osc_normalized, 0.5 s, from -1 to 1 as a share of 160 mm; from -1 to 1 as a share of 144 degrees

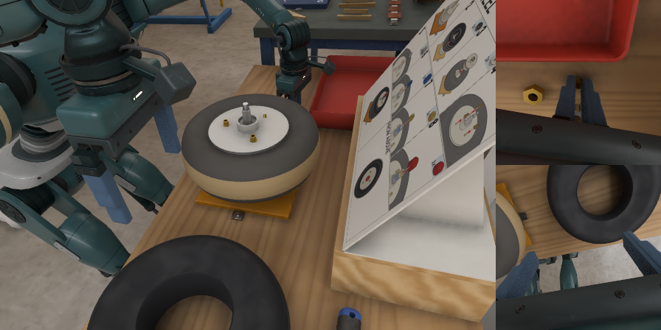R 457 -297 266, 1 -1 -100, 0 -100 1, 110. L 517 239 17, 0 0 -100, -22 -97 0, 9. Base. Camera 685 -541 529, -29 70 -65, 95 30 -10

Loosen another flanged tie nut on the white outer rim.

[0.000, 0.000, 0.000, 0.000, 0.000, 0.000, -1.00, 0.001, 0.001, 0.014, 0.000, 0.000, -0.001, 0.56, 0.000, 0.000, 0.000]
